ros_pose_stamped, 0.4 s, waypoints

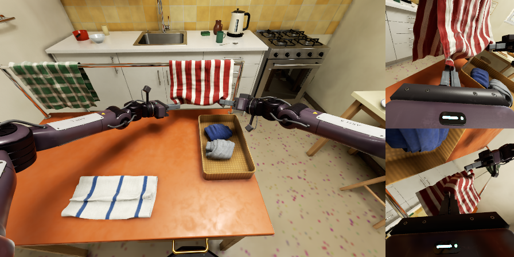R 692 -136 1006, 59 76 -28, -56 63 54, 2. L 725 76 958, 52 -81 -28, -77 -59 25, 2. Base. Head 0 46. Camera 138 0 1412, 69 0 -72, 0 -100 0
right_pose: {position: {x: 0.6924, y: -0.1356, z: 1.0058}, orientation: {x: -0.123, y: 0.789, z: 0.412, w: 0.439}}
right_gripper: {position: 0.0019}
left_pose: {position: {x: 0.7254, y: 0.0762, z: 0.9582}, orientation: {x: 0.746, y: -0.285, z: 0.486, w: 0.355}}
left_gripper: {position: 0.0018}
base: {forward: 0.0000, left: 0.0000, turn_left: 0.000}
head: {pan: 0.000, tilt: 0.800}

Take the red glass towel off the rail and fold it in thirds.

right_pose: {position: {x: 0.6922, y: -0.1355, z: 1.0057}, orientation: {x: -0.123, y: 0.789, z: 0.413, w: 0.439}}
right_gripper: {position: 0.0000}
left_pose: {position: {x: 0.7013, y: 0.0877, z: 0.9885}, orientation: {x: 0.778, y: -0.173, z: 0.455, w: 0.396}}
left_gripper: {position: 0.0004}
base: {forward: 0.0000, left: 0.0001, turn_left: 0.000}
